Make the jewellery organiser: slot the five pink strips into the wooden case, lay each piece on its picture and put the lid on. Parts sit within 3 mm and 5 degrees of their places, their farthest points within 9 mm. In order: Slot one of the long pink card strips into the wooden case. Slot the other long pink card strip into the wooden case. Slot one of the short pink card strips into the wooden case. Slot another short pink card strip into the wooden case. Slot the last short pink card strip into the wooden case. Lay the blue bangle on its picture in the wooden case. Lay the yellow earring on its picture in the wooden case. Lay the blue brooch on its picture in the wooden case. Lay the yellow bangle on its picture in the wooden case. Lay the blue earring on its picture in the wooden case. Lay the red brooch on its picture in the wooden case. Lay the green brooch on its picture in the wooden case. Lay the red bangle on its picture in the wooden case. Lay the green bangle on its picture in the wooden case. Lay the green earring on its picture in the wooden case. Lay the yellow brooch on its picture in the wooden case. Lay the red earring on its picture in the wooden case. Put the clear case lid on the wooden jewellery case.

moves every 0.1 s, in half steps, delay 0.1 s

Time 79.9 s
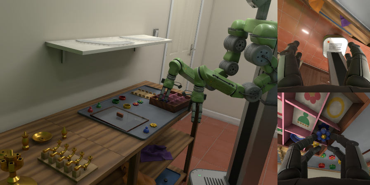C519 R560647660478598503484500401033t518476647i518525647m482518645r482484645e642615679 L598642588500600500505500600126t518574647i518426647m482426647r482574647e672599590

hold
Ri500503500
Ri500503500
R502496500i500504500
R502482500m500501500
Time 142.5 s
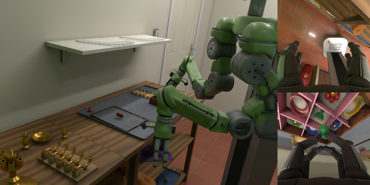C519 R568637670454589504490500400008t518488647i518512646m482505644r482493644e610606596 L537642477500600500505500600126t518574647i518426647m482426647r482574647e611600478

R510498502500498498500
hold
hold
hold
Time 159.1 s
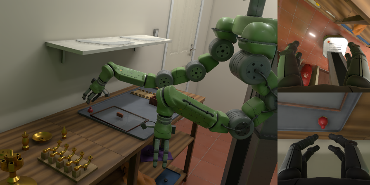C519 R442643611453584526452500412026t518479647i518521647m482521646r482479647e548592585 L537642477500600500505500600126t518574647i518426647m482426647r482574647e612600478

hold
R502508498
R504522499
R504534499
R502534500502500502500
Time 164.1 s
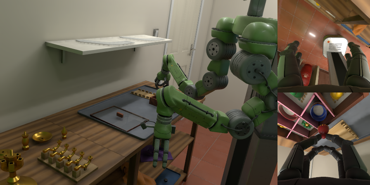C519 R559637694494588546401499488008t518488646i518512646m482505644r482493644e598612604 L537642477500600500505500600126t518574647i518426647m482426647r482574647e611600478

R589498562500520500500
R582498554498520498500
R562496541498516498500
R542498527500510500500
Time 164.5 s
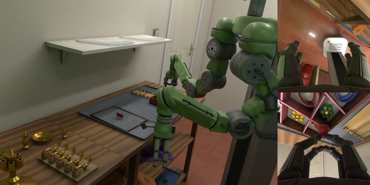C519 R577637707501589545400499502008t518488646i518512646m482505644r482493644e601610612 L537642477500600500505500600126t518574647i518426647m482426647r482574647e611600478

R522498512
R510498504502502500500
hold
hold
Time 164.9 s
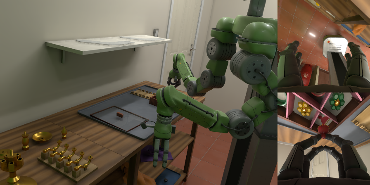C519 R583637711503589545400499507008t518488646i518512646m482505644r482493644e602609614 L537642477500600500505500600126t518574647i518426647m482426647r482574647e611600478

R500496498
hold
R501510496
R501532496500500498500
R501546496
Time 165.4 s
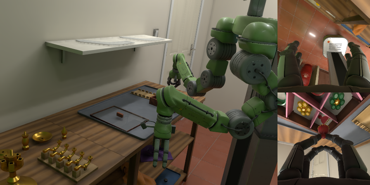C519 R583638711503589546400499507008t518488646i518512646m482505644r482493644e602610614 L537642477500600500505500600126t518574647i518426647m482426647r482574647e611600478

R500546498
R498536498t500504499i500493498m500497499r500503499
R501522496t500499500i500499500m500499500r500501500
R503510496500500500500i500501500m500501500r500499500
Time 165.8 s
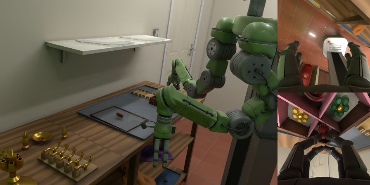C519 R583647711504589545400501507008t518488647i518512646m482505644r482493644e602612612 L537642477500600500505500600126t518574647i518426647m482426647r482574647e611600478

Rt500499500i500502500m500502500r500498500
Rt500498500i500502500m500502500r500498500
R500498498t500497500i500503500m500503500r500497500
Rm500503500
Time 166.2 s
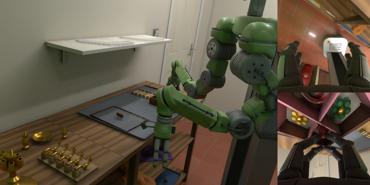C519 R583648711504589545400501507013t518486647i518514647m482507644r482491644e603613611 L537642477500600500505500600126t518574647i518426647m482426647r482574647e611600478

Rm500506501r500496501
Rm500506501r500496501
Rm500505501
Rr500497501
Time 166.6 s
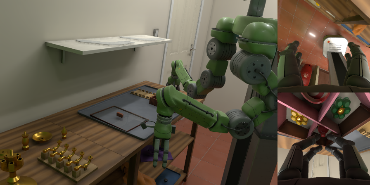C519 R583648711504589545400501507016t518483647i518516646m482512645r482488645e603613611 L537642477500600500505500600126t518574647i518426647m482426647r482574647e611600478

Ri500502500
Rr500498501
hold
R500500498r500498501
hold
R500496498
R500482498
R500468498500502500500
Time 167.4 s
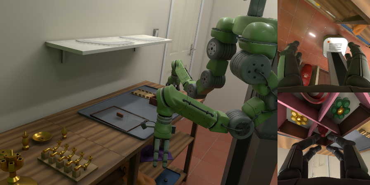C519 R583648711504589545400501507018t518483647i518517646m482515645r482485646e602613611 L537642477500600500505500600126t518574647i518426647m482426647r482574647e611600478

R501466492498510502500m500501501
R502476488494518501500i500499500m500502501
R503486482492528501500r500499500
R501492480489534502500
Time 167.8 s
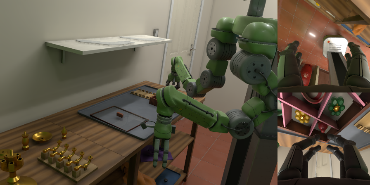C519 R583643709507590542401500516018t518483647i518517646m482516646r482484646e602611613 L537642477500600500505500600126t518574647i518426647m482426647r482574647e611600478

R502496478489536502500
R504498478489538504500
R504498478489538504500i500501500
R504496478491538505500
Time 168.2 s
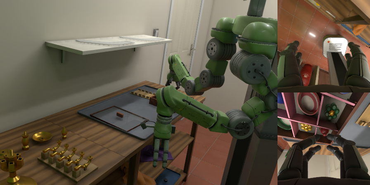C519 R583642705515593533409500541017t518483647i518516646m482516646r482483646e599609615 L537642477500600500505500600126t518574647i518426647m482426647r482574647e611600478

R504496476491536505500
R504496476491536507500
R504496478490538509500
R504498478490538509500
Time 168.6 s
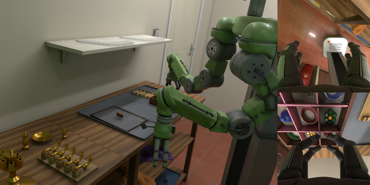C519 R584642700518596522422500563018t518483647i518517646m482516646r482483646e598607617 L537642477500600500505500600126t518574647i518426647m482426647r482574647e611600478

R506498479493536507500
R504498476492536509500e504486503 Le500502500
R504498476492538509500
R506498477494538509500
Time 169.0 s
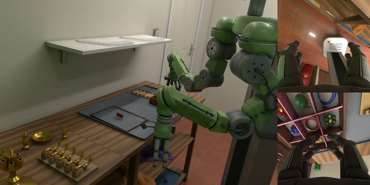C519 R584642696517598512442500581018t518483647i518517646m482516646r482483646e598605619 L537642477500600500505500600126t518574647i518426647m482426647r482574647e611600478

R506498477494536509500
R506496479494536511500
R506496479496538512500
R506500477496538512500
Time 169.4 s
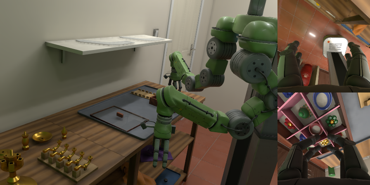C519 R585642691512599504465500594018t518483647i518517646m482516646r482483646e599603619 L537642477500600500505500600126t518574647i518426647m482426647r482574647e611601478

R506498477498536510500
R506498477498536510500
R504498476498536510500
R504498478498532510500
